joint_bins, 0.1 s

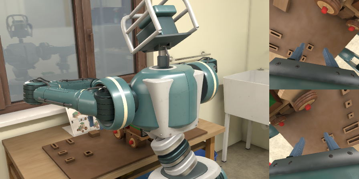R joints 95 61 -99 115 91 -84 -21, 413 -256 149, 1 2 -100, 96 -27 0, 62. L joints 95 34 -99 110 92 -82 1, 412 96 148, 0 -3 -100, -96 -27 0, 61. Torso joints 355. Base. Camera -709 647 640, 79 -56 -25, -58 -81 -4

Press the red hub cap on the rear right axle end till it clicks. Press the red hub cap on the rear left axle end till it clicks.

130 131 129 128 129 126 130 163 130 132 129 131 129 126 132 161 128 128 128 128
